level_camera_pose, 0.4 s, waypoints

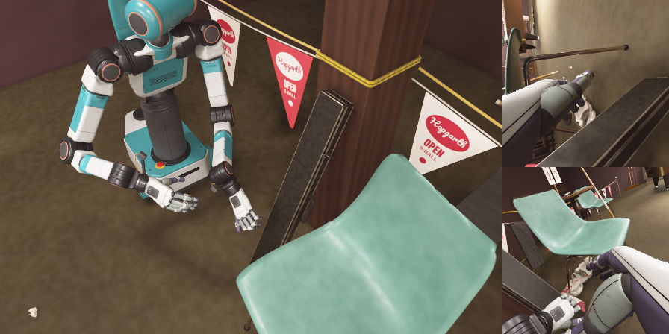R -240 1013 882, 76 49 44, 51 -2 -86, 93, tips 15 -10 122, 21 103 119, 4 105 123, -13 105 119, -28 101 98. L -23 1244 938, 65 75 13, -3 -14 99, 0, tips 65 -96 80, 24 -89 110, 5 -93 116, -14 -87 111, -33 -77 96. Camera 1583, -2 72 70, 100 3 0
R440753470576549544551498414093t500500500i500500500m500500500r500500500l500500500 L494811485565575513497486599000t500500500i500500500m500500500r500500500l500500500

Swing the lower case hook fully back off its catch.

R441759470576548544551497414093 L495817485566575512497487599000t499499500m500499500r500499500
